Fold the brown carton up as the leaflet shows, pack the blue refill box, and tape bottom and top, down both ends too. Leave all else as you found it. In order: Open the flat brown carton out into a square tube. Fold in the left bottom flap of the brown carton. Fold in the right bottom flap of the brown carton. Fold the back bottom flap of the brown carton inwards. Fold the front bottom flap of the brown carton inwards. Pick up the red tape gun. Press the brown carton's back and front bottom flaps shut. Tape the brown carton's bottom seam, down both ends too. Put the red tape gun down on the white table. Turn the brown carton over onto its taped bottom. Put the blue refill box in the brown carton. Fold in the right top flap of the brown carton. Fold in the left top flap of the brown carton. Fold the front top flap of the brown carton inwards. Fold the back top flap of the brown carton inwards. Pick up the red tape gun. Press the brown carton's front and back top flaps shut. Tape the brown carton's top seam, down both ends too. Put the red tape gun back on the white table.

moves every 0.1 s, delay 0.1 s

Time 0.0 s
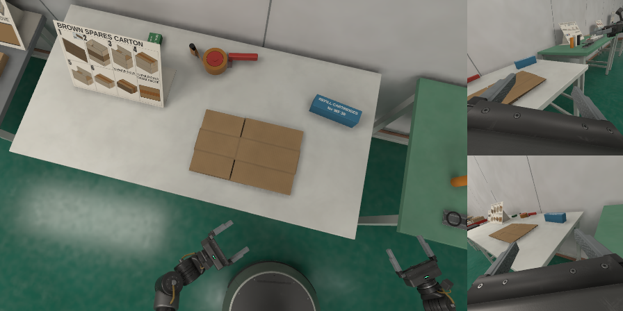C577 R648774237461507592592500539110e689721132 L507782241583507555548541422110e450741150

hold
R500503500 L500503500
R500510500e500509500 L500510500e500509500
R500517500e501517500 L500517500e500518499
R500519500e502520499 L500519500e499522498
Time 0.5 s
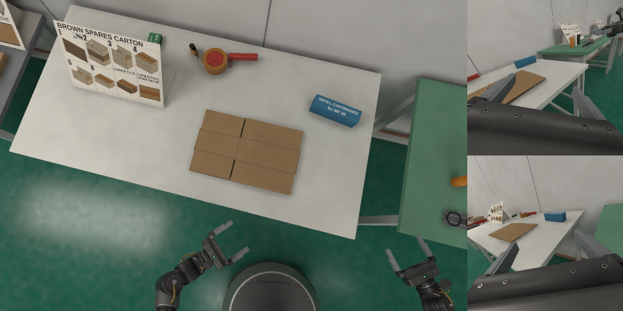C577 R648779237461507592592500539110e689725132 L507787241583507555548541422110e450745150

R500514500e501515499 L500514501e500516499
hold
hold
hold
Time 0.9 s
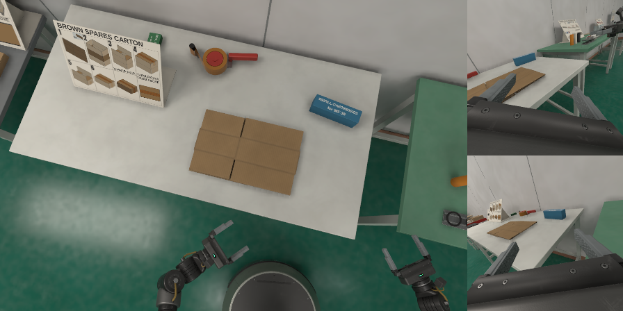C577 R648782237461507592592500539110e689728132 L507790242583507555548541422110e450749150

hold
hold
R500478500
R500456500
R501444500
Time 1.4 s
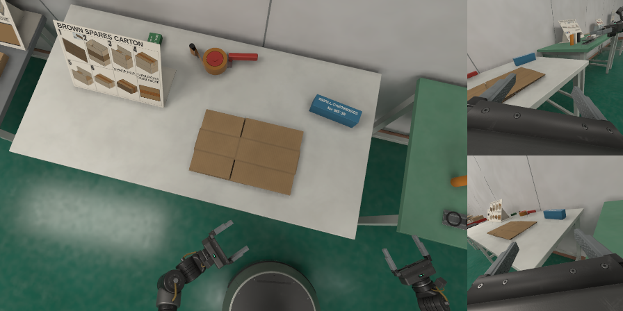C577 R648776237461507592592500539110e694723131 L508790242583507555548541422110e450749150

R500445500
R500445500
R500446500
R500446500
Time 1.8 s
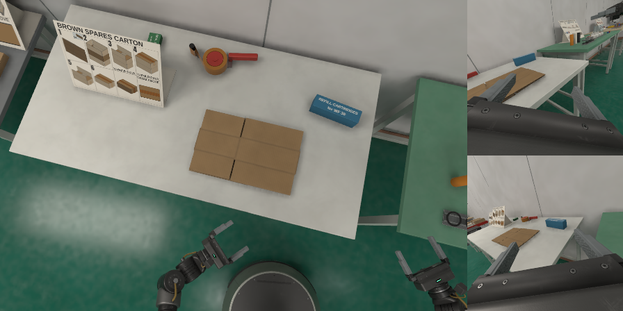C577 R648751236461507592592500539110e704708131 L507790242583507555548541422110e450749150

R499449500
R499467500
R499487500
R500498500
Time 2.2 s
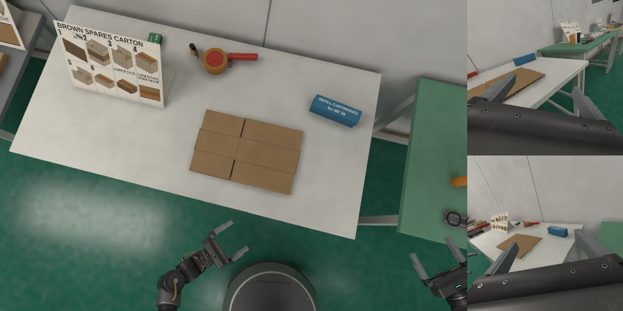C577 R648737236461508592592500539110e709697132 L507790242583507555548541422110e450749150

hold
hold
B500500502
B500500508
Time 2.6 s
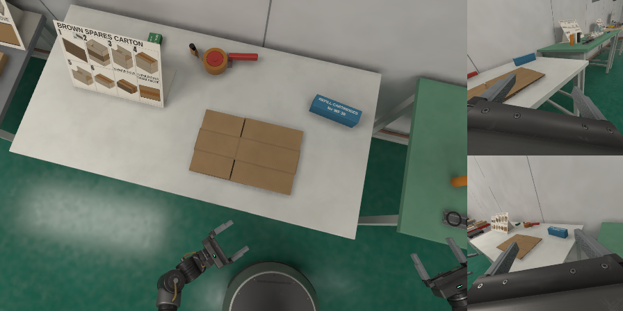C577 R648737236461507592592500539110e709698132 L508790242583507555548541422110e450749150

B500500517
B500500526
R499500501 L499500499 B500500535
B500500544
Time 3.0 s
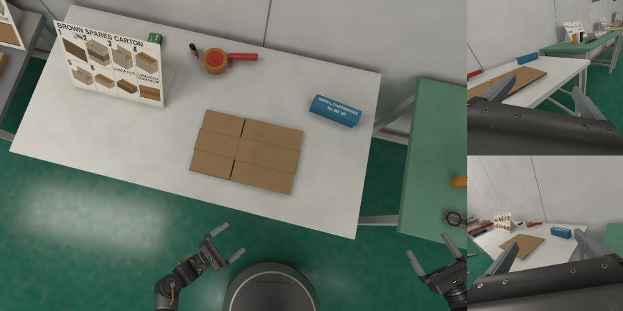C577 R642737241456507590590500544110e708698143 L501790239580507560553541425110e448749142

R499500501 B500500551
L499500500 B500500557
R499500500 B500500564
L499500500 B500500570
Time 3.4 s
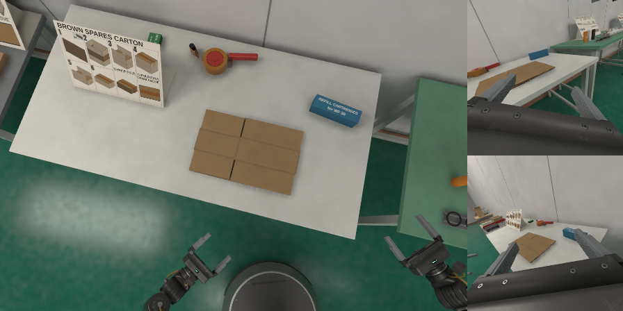C577 R623737254443507582582500557110e703698168 L484790229570507572563541434110e447748124

B500500574
B500500577
B500500582
R499500500 L500500499 B500500585
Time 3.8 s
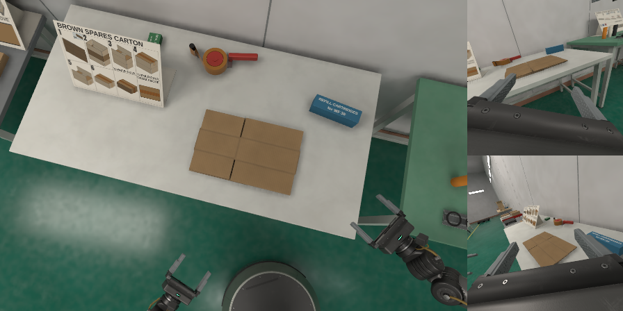C577 R593737266426507567567500574110e690698201 L463790211552507585576541450110e450748100

B500500585
B500500584
B500500583
L500500500 B500500581
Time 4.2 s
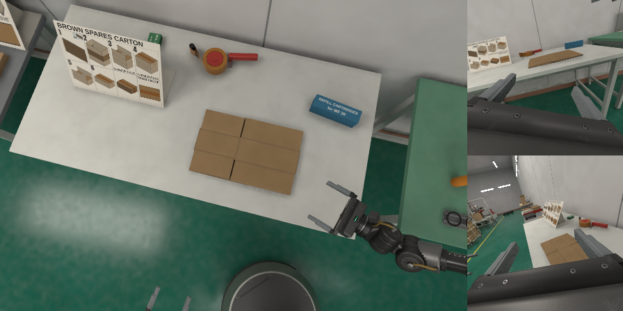C577 R553737271411507544544500590110e668698231 L444790182527507596587541473110e460748075

B500500580
B500500575
B500500570
R501499500 B500500565
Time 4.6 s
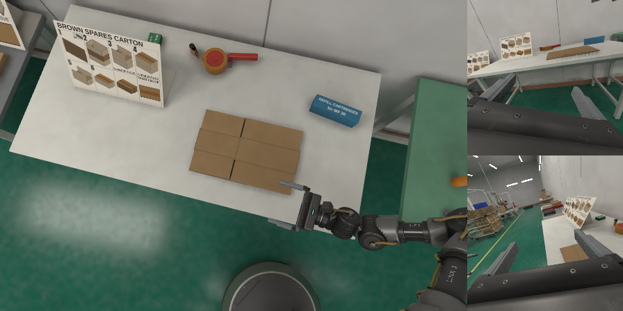C577 R525737268404507526526500597110e642698254 L435790159507507599591541491110e474748056

B500500559
B500500551
R501500500 L500500501 B500500544
B500500535
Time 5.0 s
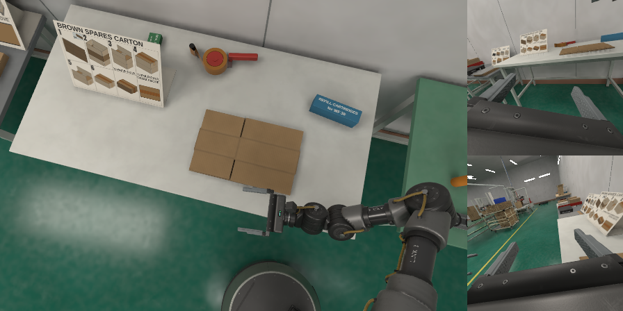C577 R500737260401507508508500600110e621698266 L431790137489507599591541507110e486748044

B500500526
R501500501 B500500517
R502500501 L501499501 B500500509
B503500503
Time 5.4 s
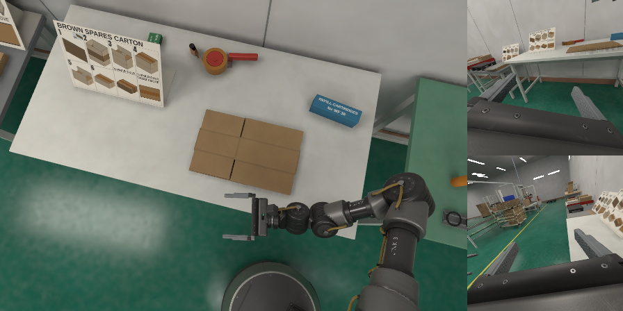C577 R493737257400507502502500600110e613698270 L431790130484507598591541512110e491748040

L500500501 B511500500
B522500499
B532500499
B542500500
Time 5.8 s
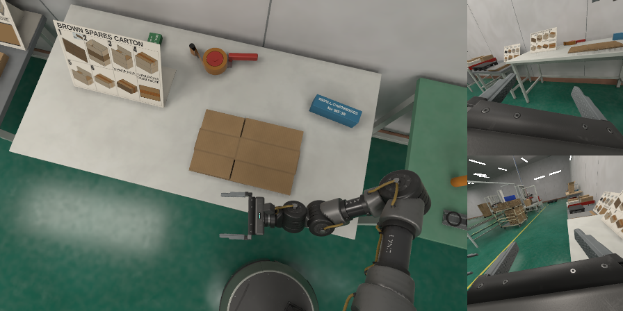C577 R489736259400507502502500600110e606698273 L426789133483507598590541513110e484749044

B550500500
B557500500
B562500500
B566500500
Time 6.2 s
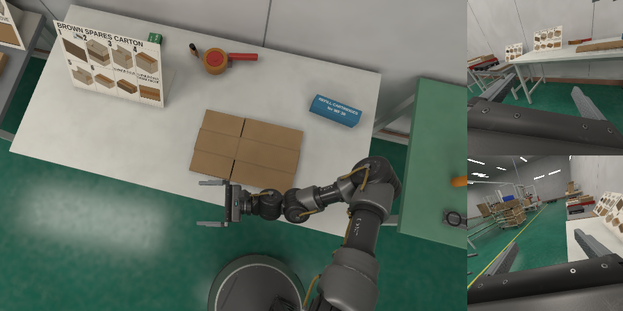C577 R468737270400507502502500600110e585698284 L406790143483507598591541513110e463749055

B570500500
B570500501
L500500500 B570500501
B567500501
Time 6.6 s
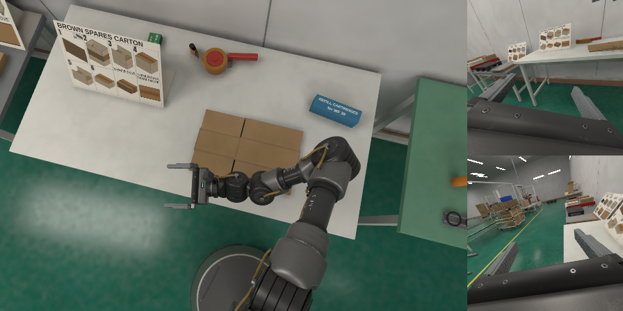C577 R442737283400507502502500600110e559698298 L380790157483507598591540513110e437749068

B564500500
B558500500
B550500500
B542500501
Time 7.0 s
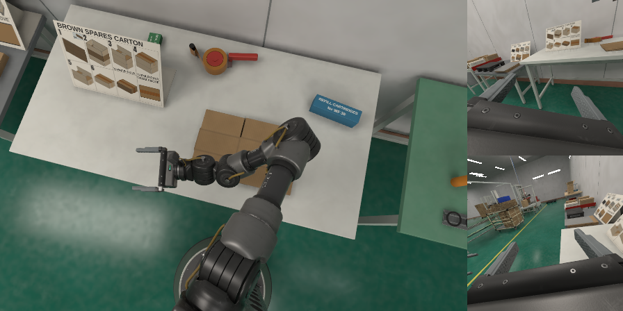C577 R418737296400507502502500600110e536698309 L357790169483507598591540513110e415749080

B533500500
B523500500
B512500500
B503500499
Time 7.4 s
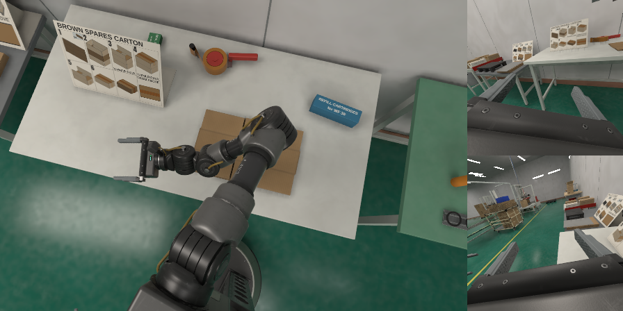C577 R407737302400507502502500600110e527698314 L345790175483507598591540513110e406749085

B500500493
B499500485
B500500476
B500500469
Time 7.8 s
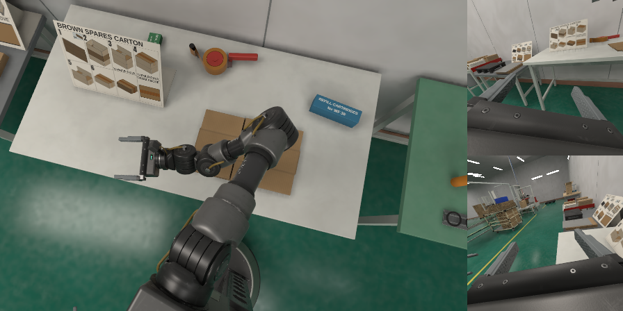C577 R411737303400507504504500600110e533698312 L346790178486507599591541510110e403749087

B500500461
R501500500 L500500501 B500500454
B500500447
R502500500 B500500441
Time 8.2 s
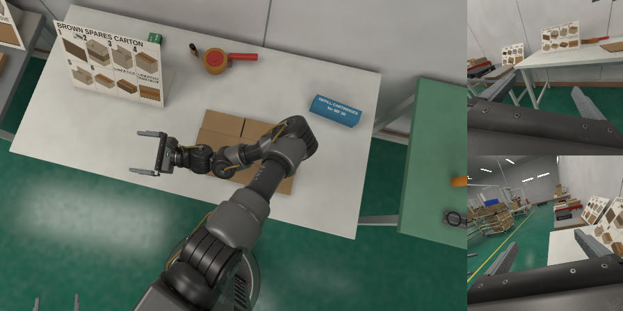C577 R430737310402507518518500598110e550697303 L348790195500507600591541497110e392749097

L501500501 B500500436
B500500430
B500500426
R501499500 B500500422
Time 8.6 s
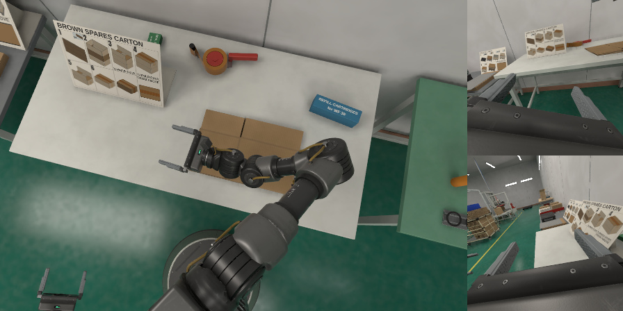C577 R455737315407507535535500594110e575697284 L354790216517507598590541482110e379749114

B500500420
B500500416
B500500415
B500500415
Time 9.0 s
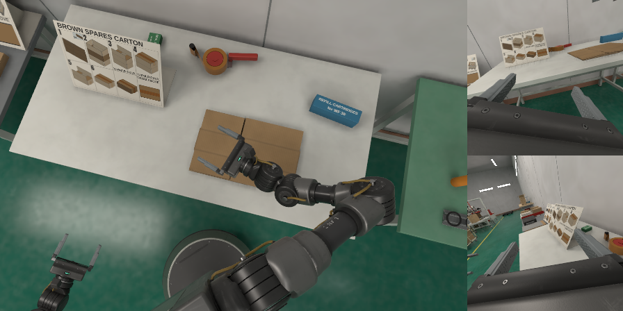C577 R490737314418507556556500583110e599697255 L368790243540507591583541461110e368749137

B500500414
R500500499 L500500500 B500500415
B500500416
B500500419
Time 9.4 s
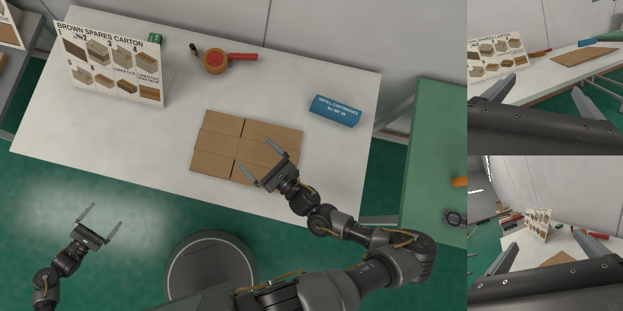C577 R525737304434507575575500566110e616697220 L389790266561507579570541441110e362749164

B500500421
B500500425
B500500429
B500500435
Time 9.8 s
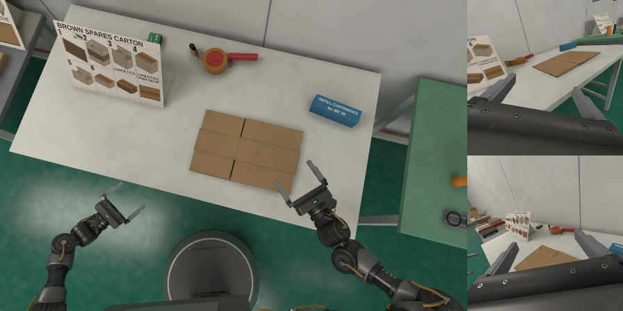C577 R553737288453507588588500547110e623697187 L413790281578507563555541427110e363749188

B500500440
R499500501 L499500500 B500500446
B500500453
B500500461
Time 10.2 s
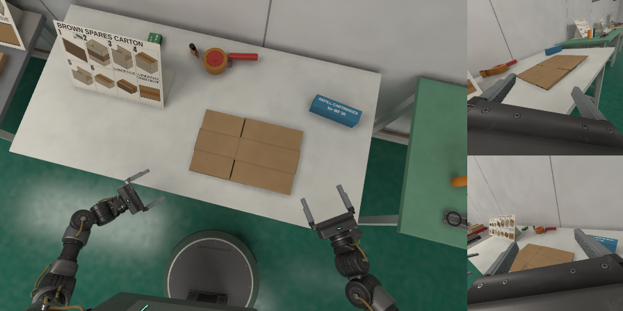C577 R572737273469507595595500531110e623697161 L432790290587507548542541419110e367749205

L499500500 B500500468
B500500476
B500500484
R499500501 L498500500 B500500491
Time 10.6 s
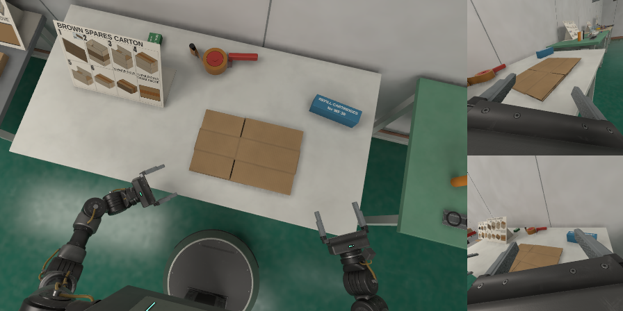C577 R580737263477507597597500523110e622697150 L442790292591507541535541415110e370749212

hold
R499499501 L499500500
hold
hold
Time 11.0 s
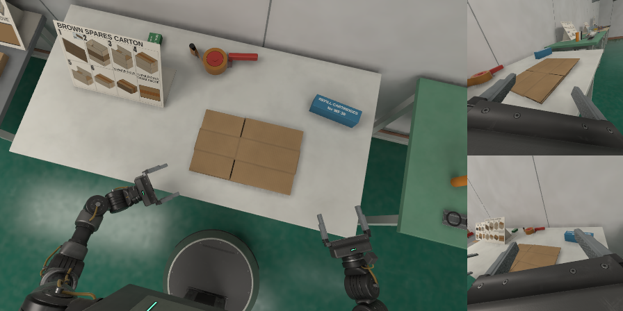C577 R581737262478507597598500522110e622698149 L443790293592507540534541415110e370749213

hold
R500510511496502500500 L506503514498493503500
R499519523491505500500 L510506527495487506500
R499524529489506500500 L512507533493483508500
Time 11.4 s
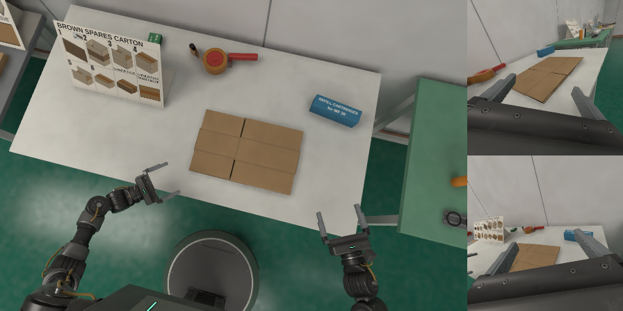C577 R580740267481512597598501519110e621702151 L445791298587512547539539417110e374751211

R499524528489506500500 L509507532492483508500
R499524527488506500500 L507506529492483508500
R498523527488506500500 L507504528491483508500e533510493
R498522526488506499500 L507502527490483507500e542511494
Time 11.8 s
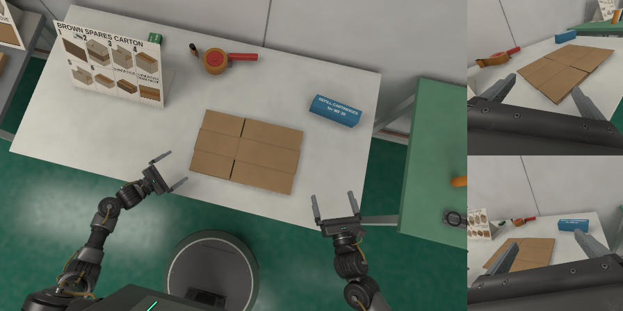C577 R580750279489528596599504510110e617712159 L448794310572527564554535424110e386755208

R498523526488506499500 L507501527490484507500e548510496
R500522526489506500500 L506500525489485507500e548507500
R499522526489506500500 L506499524488485506500e549504504
R498522525488506500500 L505499523487485505500e554501508
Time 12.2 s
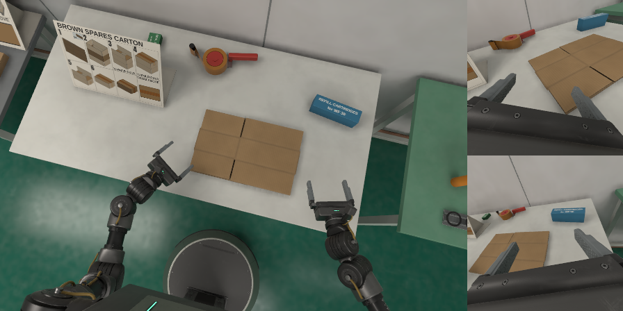C577 R579761291499544590600503500110e612720171 L451794322552546572569528433110e405758209

R498521525488506500500 L504499522486486504500e556498511
R499520524488505500500 L504499521486487504500e551495515
R498519523488505500500 L504498521486487504500
R498518522488505500500 L503496521485487504500
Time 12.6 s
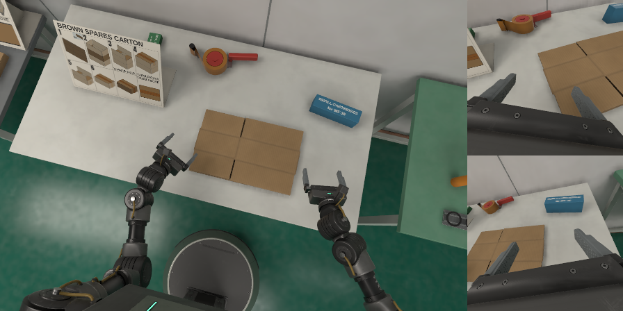C577 R579768300505557582600503492110e608725184 L452793330538560570578520441110e425756215

R497518521489505501500 L502495521485487504500
R498517520489505501500 L501494520485488503500
R498516520488505501500 L502494519484488503500
R498515520488504501500 L502493518484488502500
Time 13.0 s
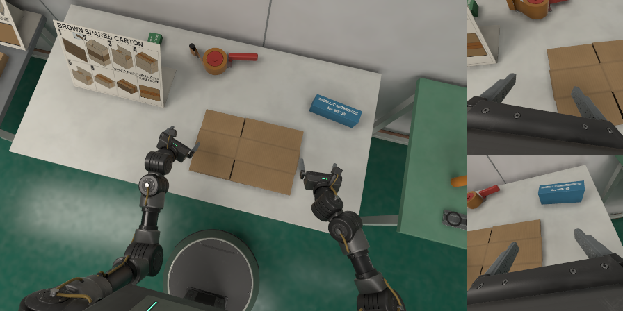C577 R578776309510571570599502484110e601728199 L454791339522578559588510453110e431752228

R498515519488504501500 L503494517484488502500e506486541
R498515518488504502500 L503493517484488502500e507482543
R498514517488504502500 L503492516484488501500e509478544
R498513516487504502500 L501491515484488501500e507475544
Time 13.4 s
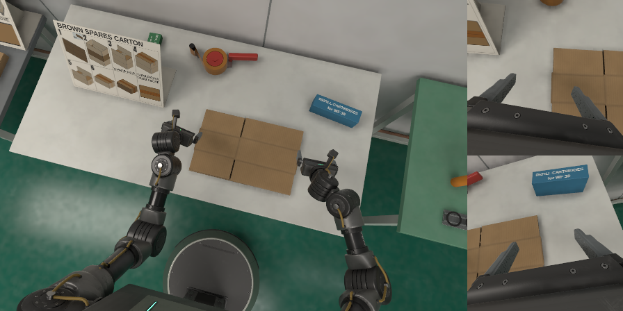C577 R577782317512582557598501479110e593728214 L455788346513589543594502467110e434745245

R497512515488503502500 L501491513486488501500e508474541
R497507510492502501500 L500493508491492502500e505482527
hold
L499499499
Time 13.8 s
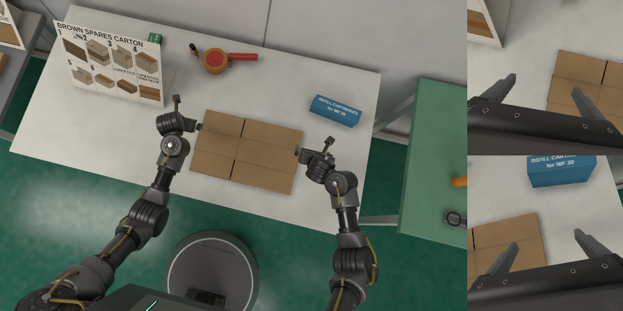C577 R576785321512587548597500476110e587726224 L455786349508594534597500476110e436738256

hold
hold
hold
hold
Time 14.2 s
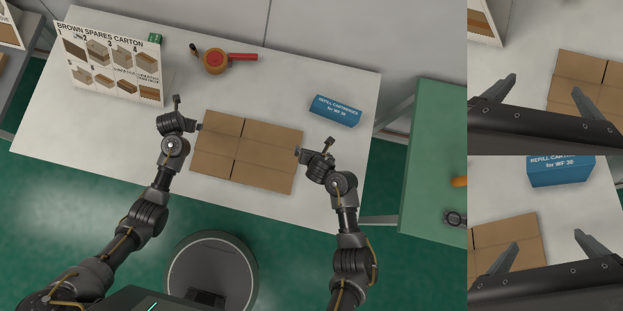C577 R576785320512587548597500476110e587726224 L455786349508594534597500476110e436738256

R501501500 L500501501
R501500500
hold
hold
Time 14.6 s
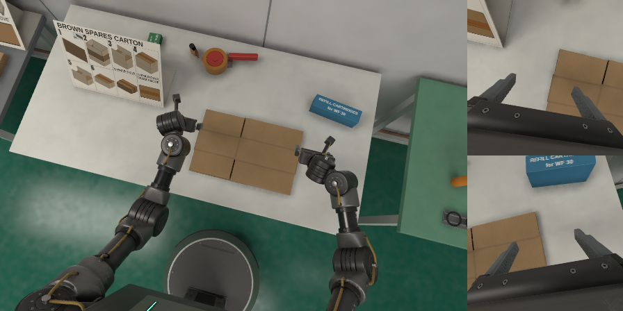C577 R576785320512587548597500476110e587726224 L455786349508594534597500476110e436738256

hold
R499510500500500500460 L501512500500500500460
R499521500500500500460 L503523499500500500460
R499527499500500500460 L504529498500500500460
R500527500501500500460 L504528499500500500460
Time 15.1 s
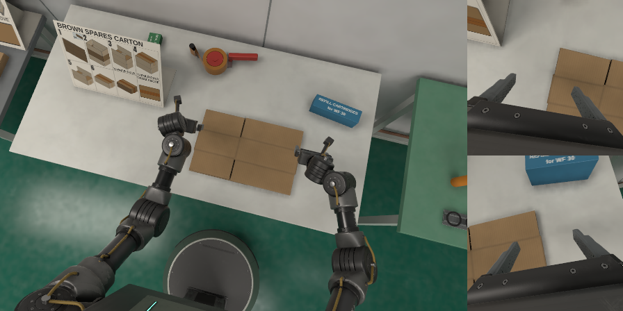C577 R576791320512587548597500476090e586727224 L455792349508594534597500476097e438738255

R499526500501500500460 L504528499500500500460
R499527499500500500460 L503528499500500500460
R498526499500500500460 L502527499500500499460
R498525500500500500460 L502526499500500499460
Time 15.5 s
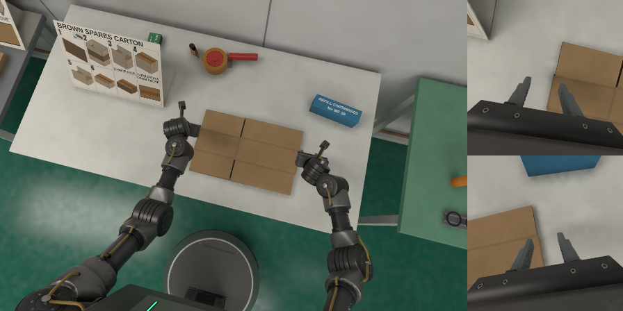C577 R576802320512587548597500476033e583729224 L457804348508594533597500476040e440736257

R497523501 L503524499501500500467
R497521501 L503521499
R497518501 L503519499
R496515500 L503516499
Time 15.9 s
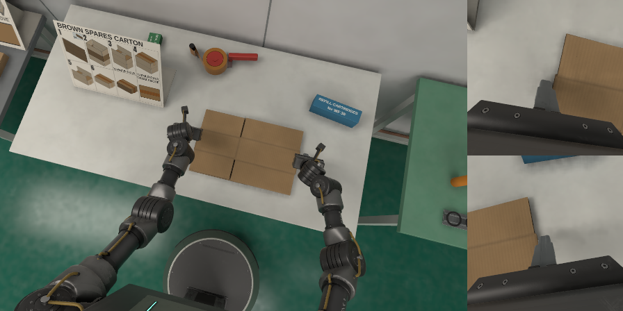C577 R574811321512587548597500476000e578730227 L458814348508594534597500476000e440734259

R497509500 L502510499
hold
hold
hold
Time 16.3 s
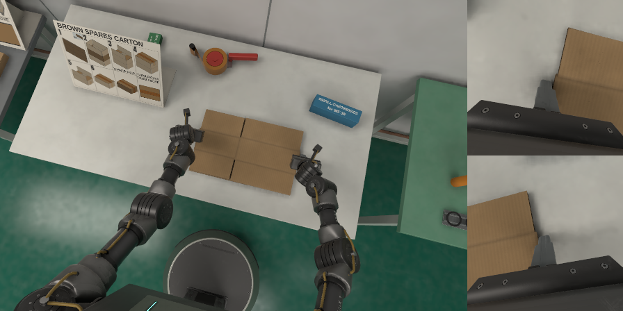C577 R574814321512587549597500476000e576730227 L459817348508594534597500476000e440733261

hold
hold
hold
R500500499
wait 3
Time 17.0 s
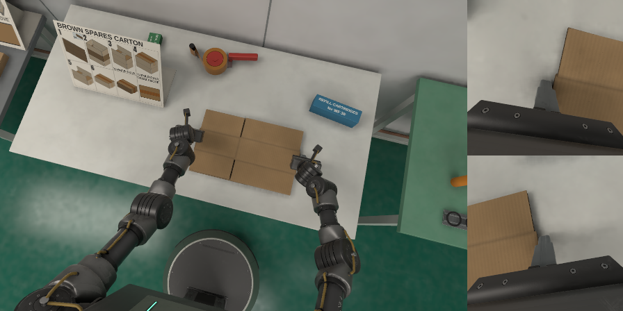C577 R574814320512587548597500476000e576730227 L459817348508594534597500476000e440733261

L500501499
L500502499
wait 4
L500502500e495501501
Le490503501
